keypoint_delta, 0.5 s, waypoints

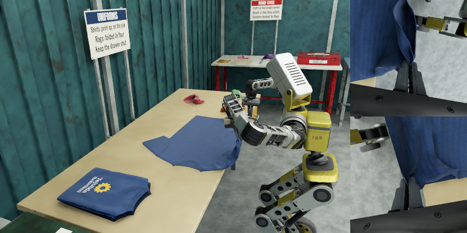R 467 718 1755, 0 100 0, -92 0 40, 4. L 301 664 1307, 24 97 -10, 88 -26 -39, 4. Base. Camera 1620, -2 37 93, 100 5 0

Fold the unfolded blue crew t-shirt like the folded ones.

R482511506497500502505500499 L476497511451513521458503518 B500500500
